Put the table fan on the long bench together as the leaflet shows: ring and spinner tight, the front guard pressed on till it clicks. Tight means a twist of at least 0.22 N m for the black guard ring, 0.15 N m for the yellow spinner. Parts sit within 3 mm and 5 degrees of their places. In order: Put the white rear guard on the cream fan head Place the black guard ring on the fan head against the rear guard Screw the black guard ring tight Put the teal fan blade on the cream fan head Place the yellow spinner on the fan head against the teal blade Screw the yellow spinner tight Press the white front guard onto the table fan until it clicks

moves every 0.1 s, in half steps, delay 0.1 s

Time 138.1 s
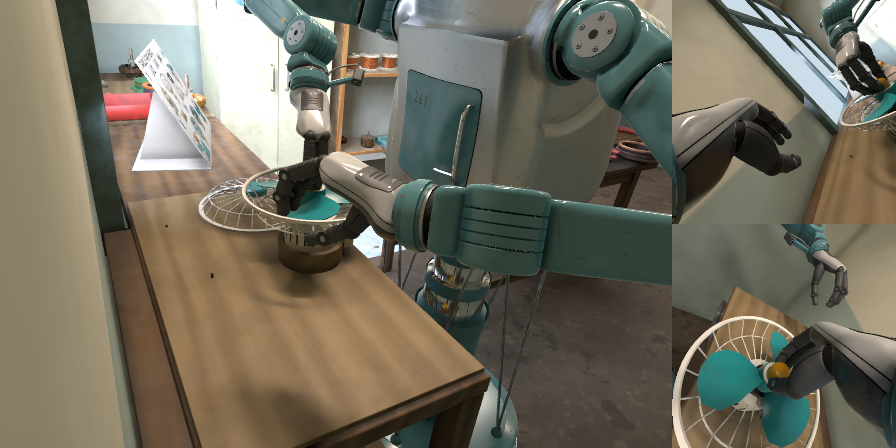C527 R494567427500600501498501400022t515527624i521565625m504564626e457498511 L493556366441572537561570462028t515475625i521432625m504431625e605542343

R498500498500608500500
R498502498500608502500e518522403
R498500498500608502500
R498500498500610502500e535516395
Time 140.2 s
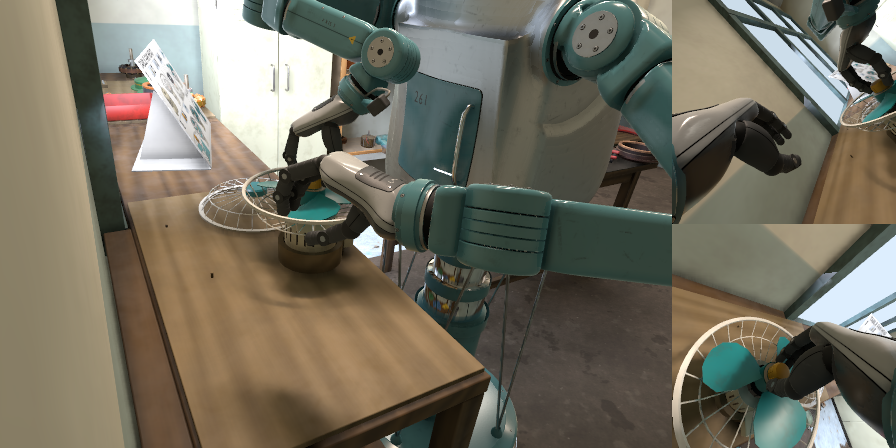C527 R493568426500600500401500515028t515524625i521567626m504567626e469502472 L493556366441572537561570462028t515475625i521432625m504431625e605542343

R502500502500388498500t500496499i500507499m500507499
R500498502500386498500t500498500i500504500m500503499
R500500502500386500500
R502500502500386500500e472488605
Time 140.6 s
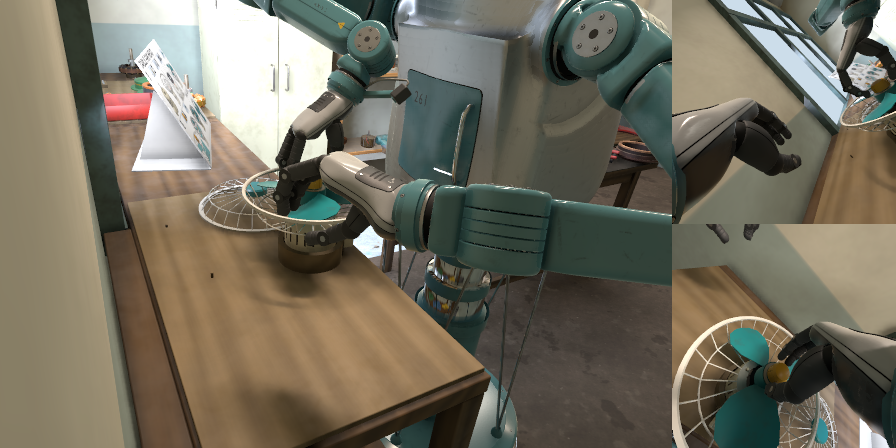C527 R493568426500600500421500439041t515519624i521575625m504575625e462496489 L493556366441572537561570462028t515475625i521432625m504431625e605542343

R502500502500388498500
R500500502500402498500e495468568
R498498500500416498500
R500498500500424498500
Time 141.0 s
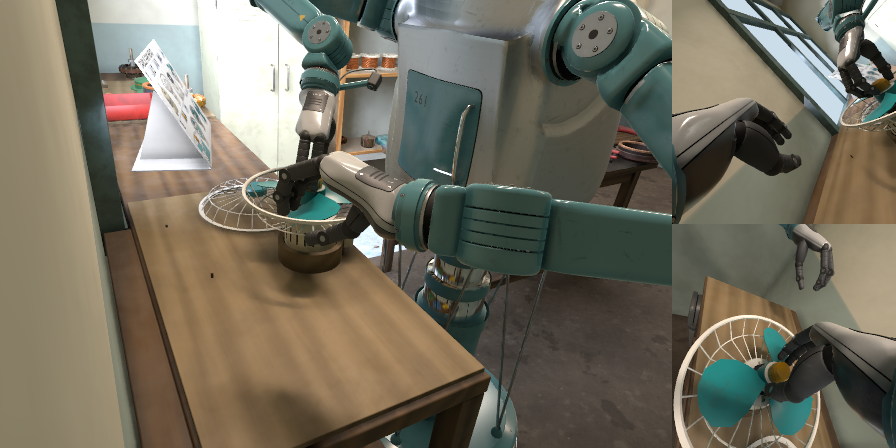C527 R494568427499600501488501401041t515518625i521575625m504575625e459492507 L493556366441572537561570462028t515475625i521432625m504431625e605542343

R498500498500436498500e518450488
R495498497500448498500e507484493
R498498498500452500500e486538511
R500498500498452500500
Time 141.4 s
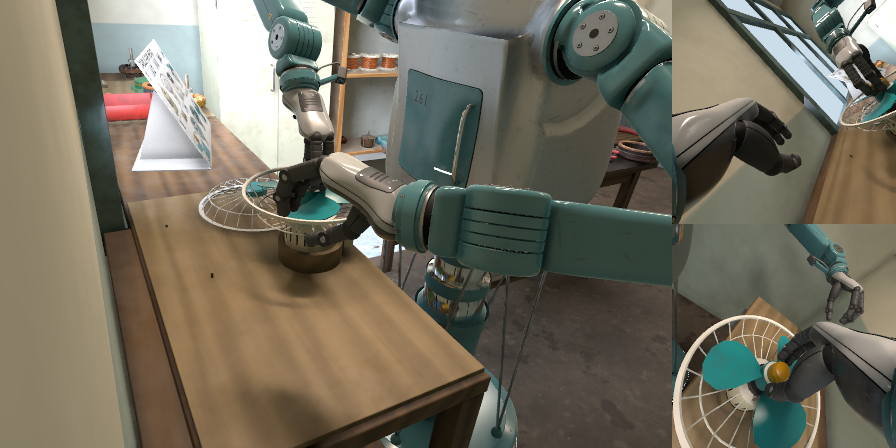C527 R493568427499600501534501406041t515518625i521575625m504575625e461483507 L493557366441572537561570462028t515475625i521432625m504431625e605542343

R500502502500446498500e476596515
R500502500502428500500e483608495
R498502502500408500500
R498500502500394500500
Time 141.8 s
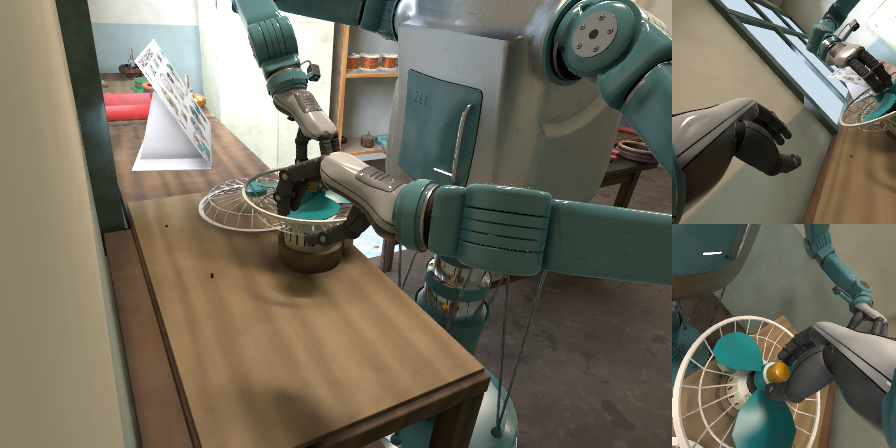C527 R493568427500600501569501428041t515518625i521575625m504575625e457502509 L493557366441572537561569462028t515475625i521432625m504431625e605542343

R500500500500388500500e516532415
R500500498500386500500
R498500498500386500500e534506400
R498500500500386502500e541494405
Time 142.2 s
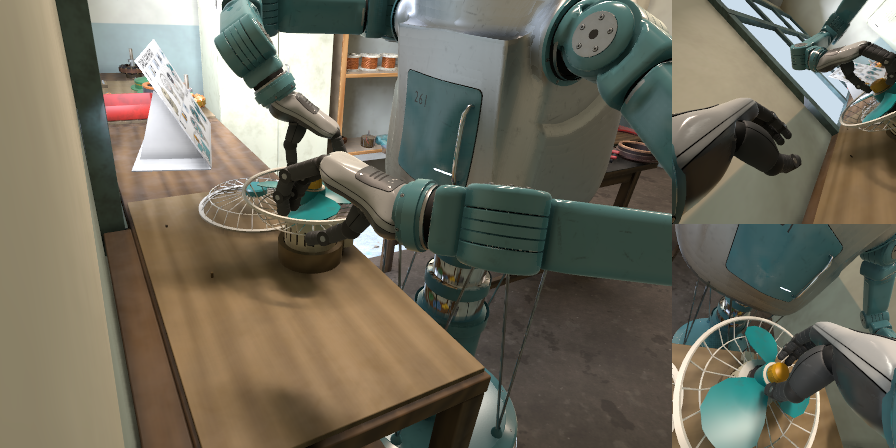C527 R493567427500600500600500498041t515518625i521575625m504575625e459511493 L493557366441572537561569462028t515475625i521432625m504431625e605542342

R498502500501386504500e546482410
R498502498501384504500
R495502497501384504500
R497500496499386504500
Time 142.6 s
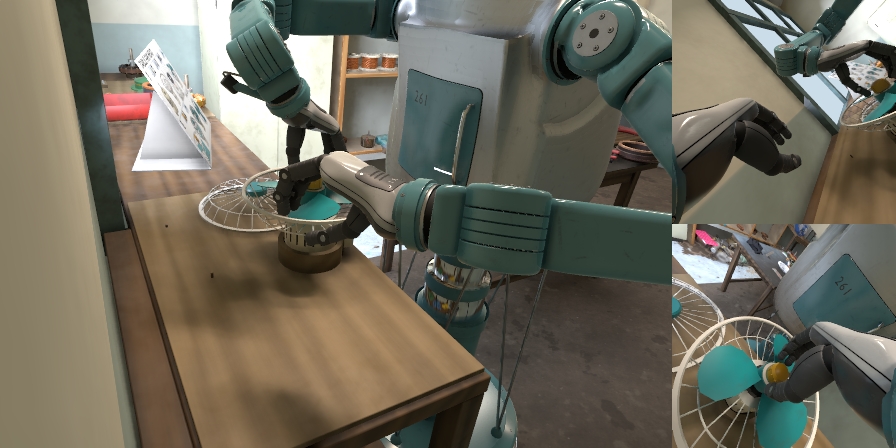C527 R493567427502600500569499573041t515518625i521575625m504575625e468510475 L493556366441572537561570462028t515475625i521432625m504431625e605542343

R498500498499392504500e529484462
R498500498501428504500
R498500498500470502500
hold
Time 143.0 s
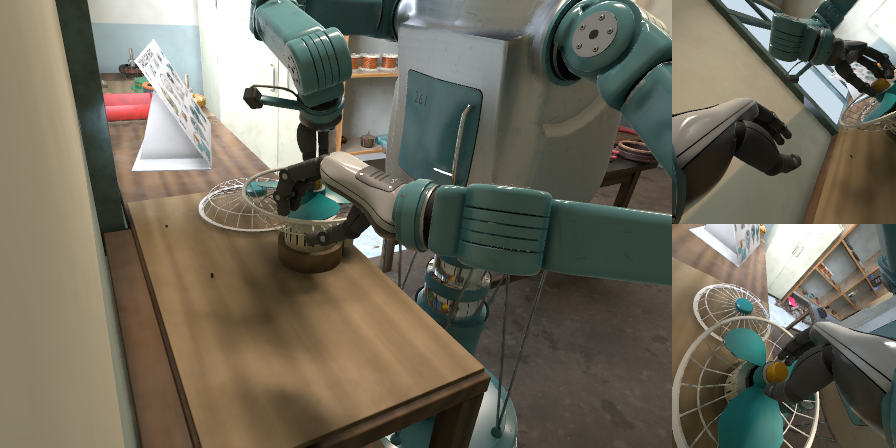C527 R493567427501600500505500600041t515518625i521575625m504575625e473508466 L493556366441572537561570462028t515475625i521432625m504431625e605542342

hold
Rt500504500i500498500m500498500
Rt500506500i500495500m500496500
Rt500506500m500496500
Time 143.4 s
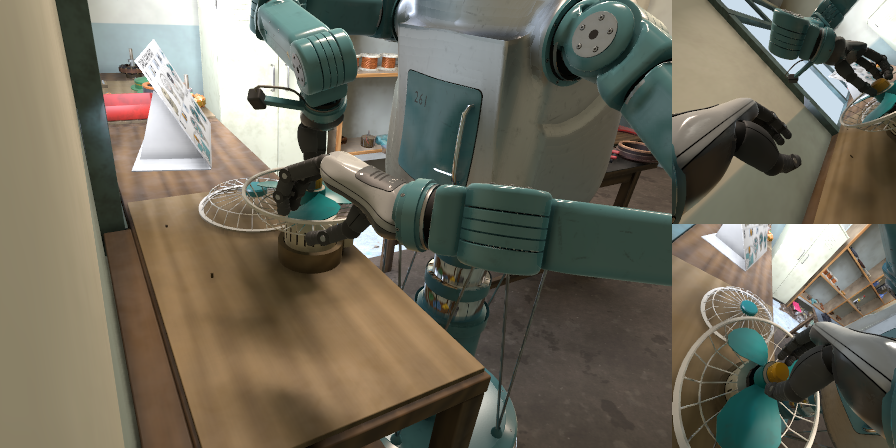C527 R492567427501600500502500600039t515520625i521574625m504574625e474508466 L493556366441572537561570462028t515475625i521432625m504431625e605542342

Rt500505500i500495500m500496500
Rt500505500i500495500m500496500
Rt500505500i500495500m500496500
Rt500500499i500495500m500496500
